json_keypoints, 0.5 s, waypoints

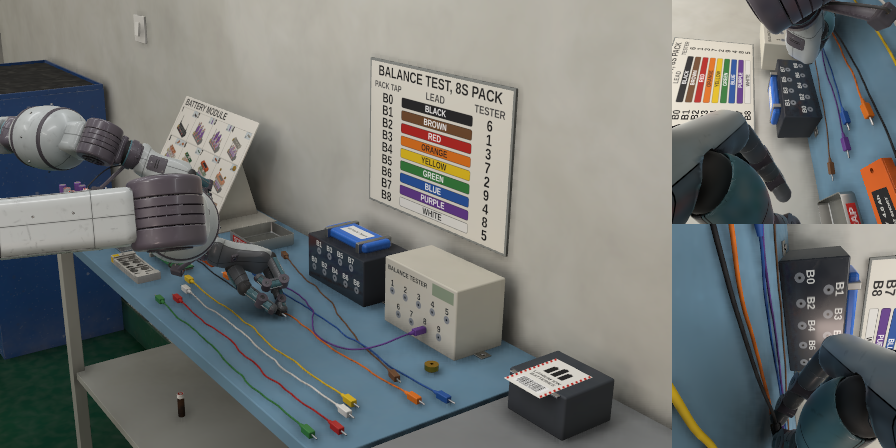R 810 -252 22, 6 -80 -59, 99 -2 12, 0, tips 20 49 152, 30 73 157, 9 54 87. L 825 92 155, 74 27 -61, -41 91 -9, 5, tips 21 -40 153, 24 -76 155, 8 -55 93. Base. Camera -25 -1702 763, 53 78 -32, 83 -56 0
{"right": {"points": [803.3, -155.5, 93.2, 800.2, -251.9, 21.1, 820.1, -252.3, 23.5], "thumb": [19.6, 49.0, 152.3], "index": [30.2, 72.9, 157.1], "middle": [8.9, 54.5, 86.7]}, "left": {"points": [735.7, 59.6, 228.8, 819.6, 103.8, 154.1, 830.0, 80.7, 156.5], "thumb": [21.4, -39.7, 153.4], "index": [23.7, -76.4, 154.6], "middle": [8.3, -54.7, 92.9]}, "base": [0.0, 0.0, 0.000]}

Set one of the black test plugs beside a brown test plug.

{"right": {"points": [777.9, -182.9, 110.5, 773.7, -278.9, 37.9, 793.6, -279.1, 39.8], "thumb": [23.9, 67.0, 145.9], "index": [28.6, 44.8, 145.5], "middle": [8.9, 54.5, 79.5]}, "left": {"points": [737.8, 59.2, 226.8, 821.3, 103.7, 151.9, 831.8, 80.7, 154.2], "thumb": [21.6, -39.3, 153.3], "index": [23.3, -76.1, 154.7], "middle": [8.3, -54.5, 93.5]}, "base": [0.0, 0.3, 0.002]}
